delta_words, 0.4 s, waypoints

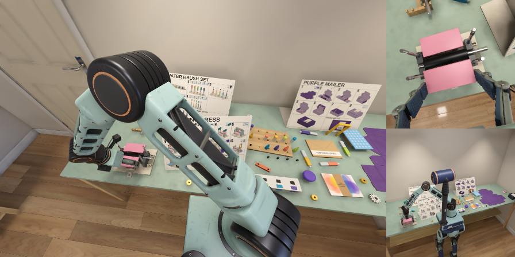R -330 662 285, 3 97 26, 99 0 -12, 109. Base. Head 6 53. Camera 756, 0 80 60, 100 0 0

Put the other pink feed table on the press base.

R down 10 tipaway 0 close 7 B500499500
